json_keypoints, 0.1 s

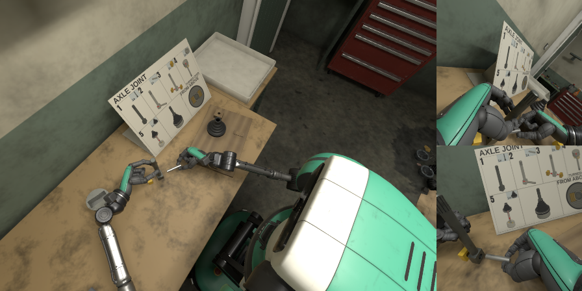R 498 -41 31, 31 66 -69, 91 -40 2, 0, tips 15 37 124, 16 58 125, 7 45 63, -10 42 56, -22 42 51. L 537 46 106, -38 -88 -28, -91 41 -3, 12, tips 15 -32 124, 23 -59 125, 6 -59 125, -10 -43 56, -22 -42 51. Base. Camera 225 170 867, 23 -41 -88, -77 -63 9
{"right": {"points": [461.6, -120.1, 114.2, 489.2, -37.3, 31.2, 507.4, -45.4, 31.6], "thumb": [15.4, 37.2, 124.0], "index": [15.9, 58.1, 124.9], "middle": [6.8, 44.8, 62.7], "ring": [-10.3, 41.9, 55.8], "little": [-22.1, 42.1, 50.6]}, "left": {"points": [582.5, 151.1, 140.3, 521.9, 52.1, 105.9, 551.3, 39.0, 106.9], "thumb": [15.2, -31.6, 123.8], "index": [22.7, -58.9, 124.5], "middle": [5.9, -58.6, 125.2], "ring": [-10.2, -42.5, 56.0], "little": [-22.1, -41.7, 50.8]}, "base": [0.0, 0.0, 0.000]}

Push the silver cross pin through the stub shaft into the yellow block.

{"right": {"points": [465.7, -114.1, 102.3, 493.5, -29.5, 21.2, 512.0, -37.6, 21.7], "thumb": [17.3, 57.1, 116.3], "index": [19.1, 40.2, 117.9], "middle": [6.8, 44.8, 62.6], "ring": [-10.5, 42.1, 55.7], "little": [-21.7, 42.1, 50.4]}, "left": {"points": [581.2, 150.5, 135.8, 527.3, 48.7, 100.6, 545.6, 40.7, 101.3], "thumb": [18.6, -52.4, 116.1], "index": [21.4, -49.0, 120.7], "middle": [5.4, -49.2, 120.8], "ring": [-10.6, -42.0, 56.7], "little": [-21.6, -41.7, 51.1]}, "base": [0.0, -0.1, 0.000]}
